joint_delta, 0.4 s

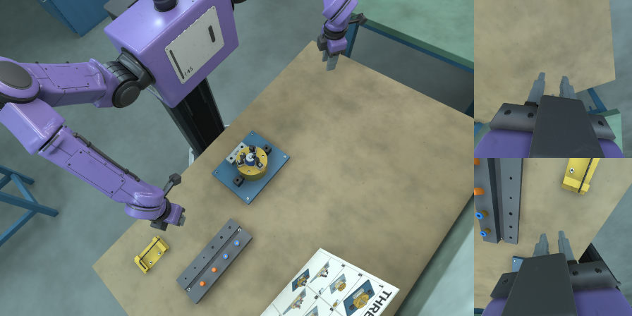R joints 168 35 -21 125 -33 -44 82, 369 -409 105, 0 2 -100, -90 -44 -1, 23. L joints 83 81 96 126 -55 -111 -46, 401 309 133, 0 1 -100, -80 60 0, 32. Torso joints 789. Base. Camera 715 -342 898, -38 22 -90, 74 66 -15

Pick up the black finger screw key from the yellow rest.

R447481337408678570387500 L501499500500501498503500 B500500500
